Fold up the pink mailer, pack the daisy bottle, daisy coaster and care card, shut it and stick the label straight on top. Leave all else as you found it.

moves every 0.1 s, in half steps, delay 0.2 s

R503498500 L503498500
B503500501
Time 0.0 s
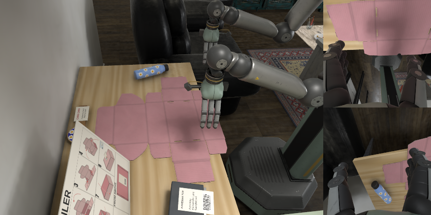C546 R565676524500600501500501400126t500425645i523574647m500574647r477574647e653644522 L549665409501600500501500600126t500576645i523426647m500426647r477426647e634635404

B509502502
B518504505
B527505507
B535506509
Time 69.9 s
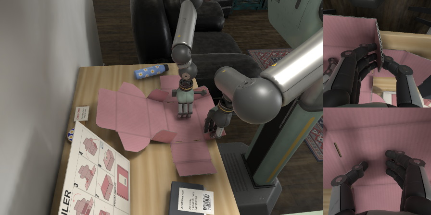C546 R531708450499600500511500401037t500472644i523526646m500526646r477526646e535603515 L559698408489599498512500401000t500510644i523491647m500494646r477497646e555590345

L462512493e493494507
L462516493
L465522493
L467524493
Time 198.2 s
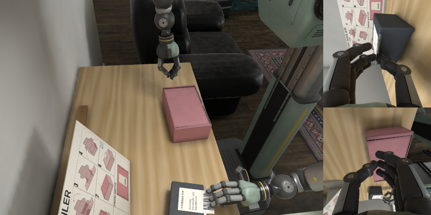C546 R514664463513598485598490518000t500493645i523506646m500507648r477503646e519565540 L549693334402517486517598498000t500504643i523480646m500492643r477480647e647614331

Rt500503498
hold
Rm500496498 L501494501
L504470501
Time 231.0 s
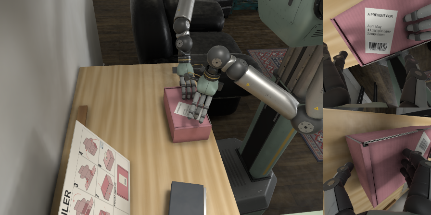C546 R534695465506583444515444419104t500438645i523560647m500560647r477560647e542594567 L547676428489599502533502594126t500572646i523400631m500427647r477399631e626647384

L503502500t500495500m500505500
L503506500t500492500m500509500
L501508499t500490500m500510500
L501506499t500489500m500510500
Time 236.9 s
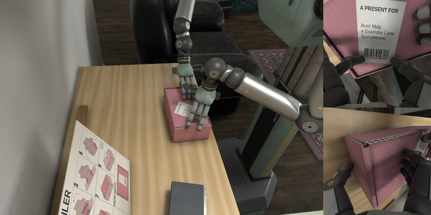C546 R534696465506581442515441420104t500438645i523560647m500560647r477560646e542594567 L547690428489599500533503594050t500536633i523398629m500469631r477400632e630647384

Rm500493501 Lt500498502i500501501m500505498
Lt500493501i500504503m500513495r500501500
Lt500499499i500500499m500499500r500497497
Li500499499m500496501r500497498
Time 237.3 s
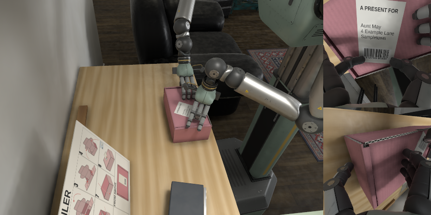C546 R534696465506581442515442420104t500438645i523560647m500560647r477560646e542594567 L547689428489599500533503594047t500534630i523398629m500469631r477400632e630647384

Lr500494495
Lm500497501r500496496
Lr500498498
Rm500493502 Lr500499499
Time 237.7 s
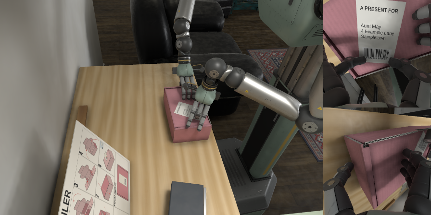C546 R534696465506581442515442420104t500438645i523560646m500560646r477560646e542594567 L547689428489599500533503594044t500532629i523398629m500470630r477400631e630647384

hold
hold
hold
L503464497499500496500
L504434496499498493500
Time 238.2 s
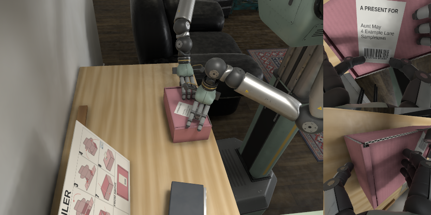C546 R534696465506581442515442420104t500438645i523560646m500560647r477560646e542594567 L547689428489599500533503594045t500533628i523397629m500469631r477397629e630647384

L503450497
L501482499
hold
L500500497
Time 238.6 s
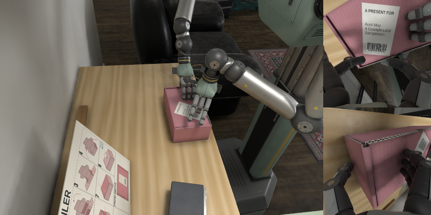C546 R533696465506581442515441420104t500438645i523560646m500560647r477560646e542594567 L548680428492600499532503595045t500533629i523397629m500469631r477397629e626647384

hold
Lt500500501
Ri500496501 Lt500505506m500495505
Lt500518515m500481514
Lt500532517m500467516
Lt500537510m500464510
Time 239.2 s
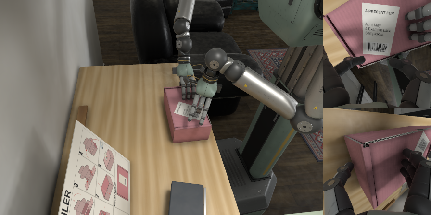C546 R534696465506581442515442420104t500438645i523560646m500560647r477560646e542594567 L547680428492600499532503595046t500533629i523397629m500469631r477397629e625647384

Lt500527503
Lt500515499m500488499
Lt500506499
Lm500499500
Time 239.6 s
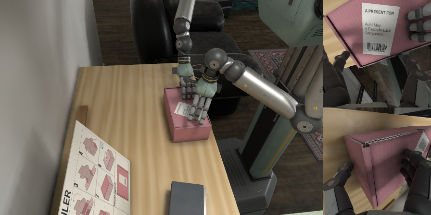C546 R534696465506581442515442420104t500438645i523560646m500560647r477560646e542594567 L547680428492600499532503595122t500569646i523397629m500430647r477397629e626647384

Lt500498500m500502500
Lt500494500m500506500
L500502497t500491500m500509500
L500504497t500490500m500510500
Ri500496502 L501504499t500490500m500511500
L501504499t500492500m500511500
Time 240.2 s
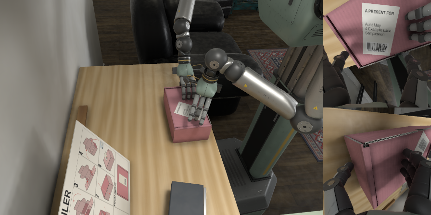C546 R534696465506581442515442420104t500438645i523560646m500560647r477560646e542594567 L547680428492600499532503595120t500570645i523397629m500432647r477397629e626647384

Lt500493500m500511500
Ri500495501 L500502497t500494499m500511500
L500504497t500494499m500512500
Lt500493499m500511500
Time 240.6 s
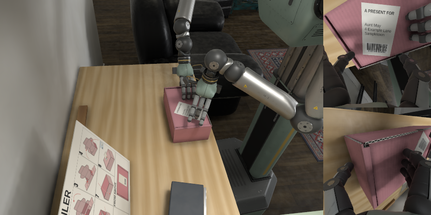C546 R534696465506581442515441420104t500438645i523560647m500560647r477560646e542594567 L547681428492600499532503595097t500560646i523397629m500445647r477397629e626647384

L501504499t500492500m500505500
Lt500491500m500504500
L500502497t500491500
L500502497t500501500m500505500
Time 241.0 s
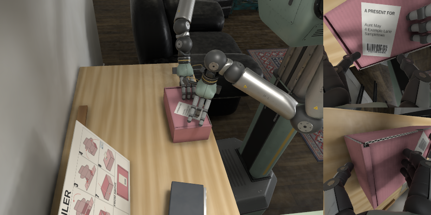C546 R534696465506581442515442420104t500438645i523560647m500560647r477560646e542594567 L547682428492600499532503595079t500554645i523397629m500457647r477397629e626647384

L500504497t500493500i500504503m500517498r500504503
L501504499t500501500i500500499m500499500r500500499
L501504499t500496500i500499499m500496500r500499499
L500512497m500496501r500498498
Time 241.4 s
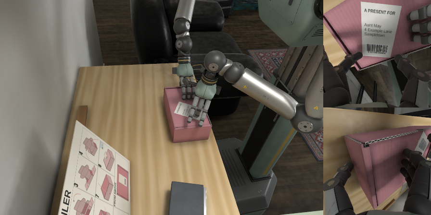C546 R534696465506581442515442420104t500438645i523560647m500560647r477560646e542594567 L547683428492600499532503595067t500548645i523398630m500463646r477398630e626647385

L500520497t500497500m500496500
L500522497
L500520497
L501512499r500499500
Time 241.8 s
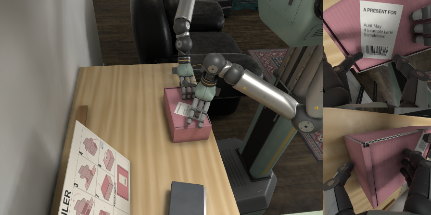C546 R534696465506581442515442420104t500438645i523560647m500560647r477560646e542594567 L547685428492600499532503595065t500544645i523397629m500462647r477398629e627647385

L501508499
hold
hold
hold
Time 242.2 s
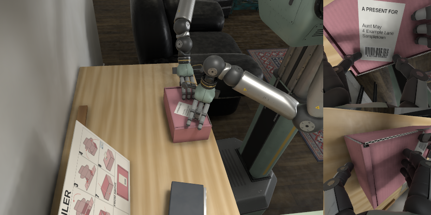C546 R534696465506581442515442420104t500438645i523560647m500560647r477560646e542594567 L547687428492600500532503595066t500543645i523397629m500459646r477397628e628647386

hold
Lt500499500
Lt500498500m500502501
Ri500495500m500493501 L500508497497500497500t500494500m500506501
L500508497497500494500t500491500m500509500
L500510497t500488500m500512500
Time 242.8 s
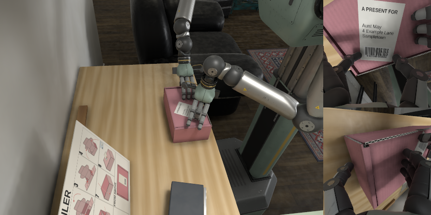C546 R534696465506581442515442420104t500438645i523560647m500560647r477560646e542594567 L547687428492600500532503595066t500543645i523397629m500459646r477397629e628647386

Ri500495501 Lt500488500
Lt500488500m500504500
Rm500493502 Lt500488500m500500499
Lt500494500m500501500
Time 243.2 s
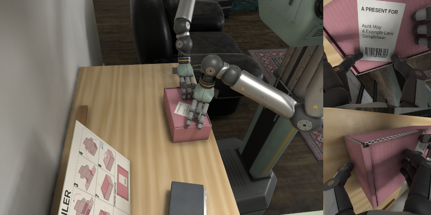C546 R534696465506581442515442420104t500438645i523560646m500560646r477560646e542594567 L547687428494600499532503595059t500538645i523397629m500462647r477397629e626648386

Ri500495502 Lt500490497i500503503m500517497r500502502
Lt500481495i500506505m500532493r500505504
Ri500495502 L500510494t500475492i500506505m500541487r500508506
Lt500477493i500506505r500507505
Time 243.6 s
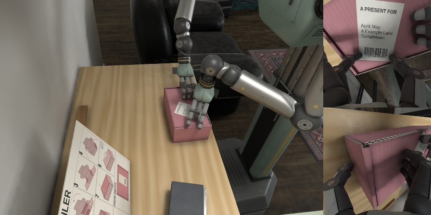C546 R534696465506581442515442420104t500438645i523560646m500560646r477560646e542594567 L547687429495600500532502595056t500534645i523397629m500460646r477397629e627648387

Li500506505r500506505
Li500506505r500507504
Li500507505r500507504
Li500506504r500507504
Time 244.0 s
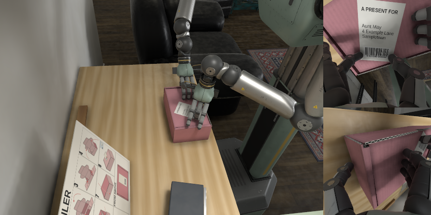C546 R534696465506581442515442420104t500438645i523560647m500560646r477560646e542594567 L547687428495600499532503595054t500533645i523404635m500462646r477405635e626648387

Li500503502r500507504
Li500503502r500507504
Li500503502r500507504
L501506496r500506503
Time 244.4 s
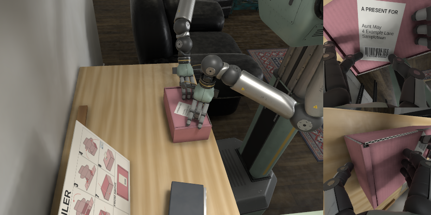C546 R534696465506581442515442420104t500438645i523560647m500560646r477560646e542594567 L547687428495600499532503595054t500533645i523411640m500462646r477414641e626648387

L501504496
L501502496
L501500499
hold
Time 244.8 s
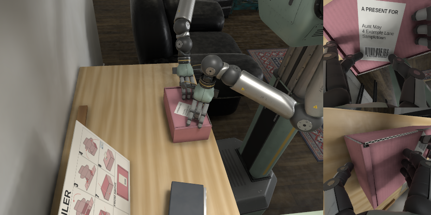C546 R534696465506581442515442420104t500438645i523560647m500560646r477560646e542594567 L547687428495600499532503595054t500534645i523414642m500462646r477421644e626648386

L501498499
hold
hold
L503494497
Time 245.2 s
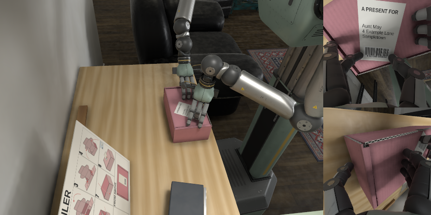C546 R534696465506581442515442420104t500438645i523560647m500560646r477560646e542594567 L547687428495600499532503595054t500534645i523414642m500462646r477421645e626648386

L503492497
L501490499
L501492499
hold
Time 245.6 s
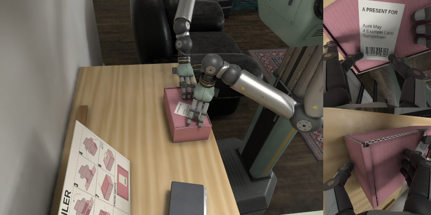C546 R534696465506581442515442420104t500438645i523560647m500560646r477560646e542594567 L547686428494600499532503595053t500533645i523414642m500463646r477422645e626647386

Lt500481495m500532491
Lt500487497i500499499m500523495r500499499
Lt500494499i500497498m500513498r500496498
Ri500494501 Lt500498500m500496503r500494497
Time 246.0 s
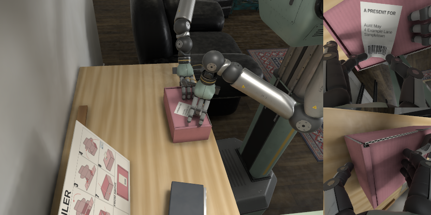C546 R534696465506581442515442420104t500438645i523560647m500560647r477560647e542594567 L547683428494600498532503595038t500528643i523414642m500472644r477422645e625647385

L499498493t500506502m500483507r500493497
L499488496t500509502i500497497m500478508r500492496
Ri500493501 L497490497i500496497r500493496
Rm500491502 Lt500494500i500497498m500496503r500494496
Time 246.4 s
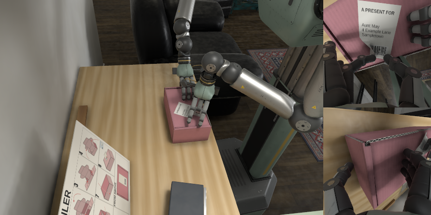C546 R534696464506581442515442420105t500438645i523561647m500561647r477561646e542595566 L547684429494600499532503595019t500524643i523411640m500488640r477415642e625648386

Rr500489503 L500502497i500498498m500505500
Ri500492501 Lt500490499i500499499m500510498r500497498
R501498499500500500500 Lt500502501i500489491m500498501r500488491
Rr500488502 L501500499t500500501i500489492m500501501r500489492
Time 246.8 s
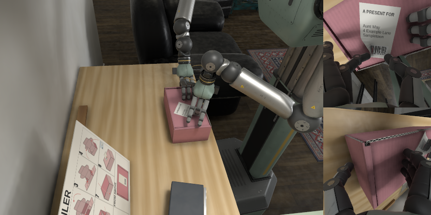C546 R533696464506581442515442420104t500439645i523561646m500561647r477561647e542595567 L546683428495600498532503595025t500523644i523409638m500479645r477409638e624647386

Lt500492498i500496497m500514496r500496497
Ri500498500r500493500 Lt500482493i500506505m500528488r500504503
Ri500499500m500497500r500494500 Lt500480492i500506505m500529486r500506505
Ri500500501m500498500r500495500 Lt500506503i500496496m500488505r500497497
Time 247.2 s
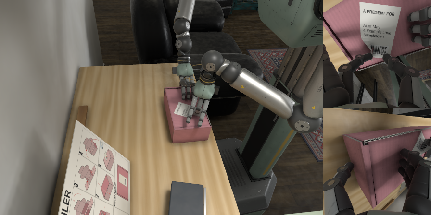C546 R533695464506580440515440421100t500438645i523555647m500556648r477556648e543594567 L546683428495600499532503595014t500519643i523400631m500487644r477400632e624648386

Ri500501500m500499500r500496500 Lt500513504m500478508r500494495
Ri500501500m500499500r500497500
Ri500502500m500499500 Lt500508502
R503504500i500502500m500499500r500497500 Lt500502501m500498501
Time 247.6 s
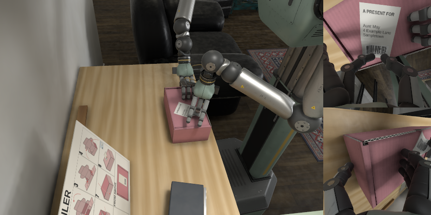C546 R533695464506580441515440421100t500439645i523557647m500557647r477557647e542594567 L546683428495600499532503595017t500519644i523399631m500484645r477399631e624647386

R503506500i500502500m500500499 L501484499t500503501m500498501
R503510500r500497501 L501462499t500502500m500498500
R503512500i500501500r500497501 L504462493501506513500
R503514500m500499501r500497501 L508480483506518531500
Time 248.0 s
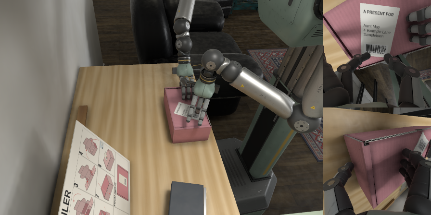C546 R533696464506580441515441421102t500439645i523559647m500559646r477559646e542594567 L546680428494600499532503595028t500524645i523398629m500478647r477397629e624647386

Rm500499501 L513496476509524542500
R504512499 L514498475510526547500
R503510497m500497501r500494501 L513498476510526544500
Ri500497501 L507498479509524542500e639472534
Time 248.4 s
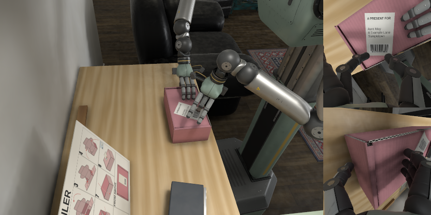C546 R533697465506580440515440422105t500439645i523562646m500561646r477562646e543595567 L547676425471596505543508590031t500525645i523398629m500476646r477397629e634646377

Rm500496502r500493502 L504498479504524541500e637466572
L507500479497534540500e603462541
Ri500496501 L507500479489544537500e552464467
Rm500495502 L503500483480554531500e510474422
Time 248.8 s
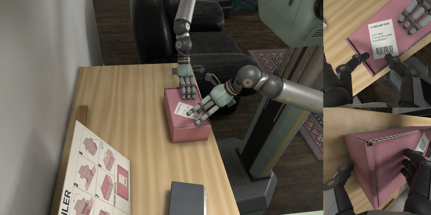C546 R533697465506579439515439422105t500439645i523562646m500562646r477561646e543595567 L548676421446582518557521580032t500525645i523398629m500476646r477397629e663639383

Ri500495501r500492502 L501500487473562527500
Ri500495501m500494501 L500498492469564525500
L499498493466564525500
Ri500495501r500492502 L499498493466564525500
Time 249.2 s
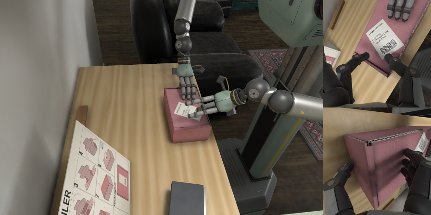C546 R533697464506579439515439422105t500439645i523561646m500561647r477561646e543595567 L549675419438573530577547543032t500525645i523398629m500476646r477397629e667633370

L500498492466564525500
Ri500495501 L499498490469564525500
Rr500492501 L497498492469562525500
Ri500495501m500495501 L497496492466562525500
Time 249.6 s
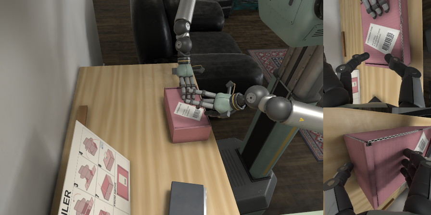C546 R533696464506579439515439422104t500438645i523561646m500560647r477560647e543595567 L548675417442570541574567490032t500525645i523398629m500476646r477397629e660629353

L499504493470556521500
R503512500m500495501 L500528497486532511500
Ri500495501 L499540499
Rr500493502 L501526501500500500500
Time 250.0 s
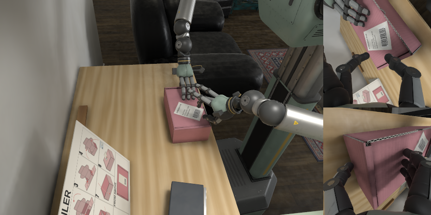C546 R533696464506579439515439422104t500438645i523560646m500560646r477560646e543595567 L548676416450572549548570447032t500525645i523398629m500476646r477397629e650625342

hold
L500500500
hold
hold
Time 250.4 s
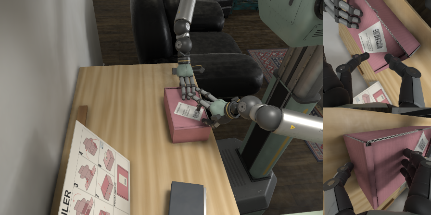C546 R533696464506579439515439422104t500438645i523560646m500560646r477560646e543595567 L548681416450572549547570446032t500525645i523398629m500476646r477397629e650626343

hold
hold
L500498500
Ri500494501
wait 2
L506508508
Rm500494502 L508516517
L506516514
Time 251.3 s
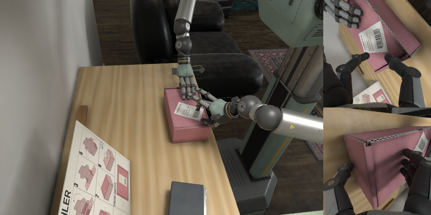C546 R533696464506579439515439422104t500438645i523560646m500560646r477560646e543595567 L547681416450571549547570446032t500525645i523398629m500476646r477397629e649626343

L501512507
L496508504
Ri500494502 L493502504
L493500507
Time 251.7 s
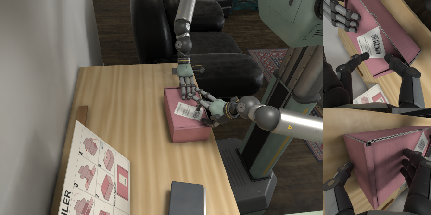C546 R533696464506579439515439422104t500438645i523560646m500560647r477560647e543595567 L548684419450571549547570446031t500525645i523398629m500476646r477397629e651628346

L492500508t500502501
Rm500494501
Ri500494501 Lt500503501
hold
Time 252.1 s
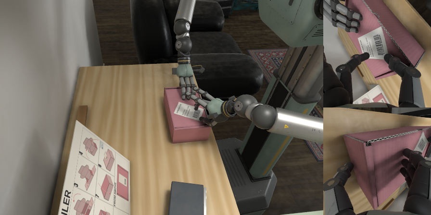C546 R533696464506579439515439422104t500438645i523560647m500560647r477560647e543595567 L546684421450572549548570446031t500524644i523398629m500476646r477397629e649629348

hold
L501498501t500503501
L503494503501500501500
L506490503506500506500t500503501
L508486503511500511500
L510486504516500513500
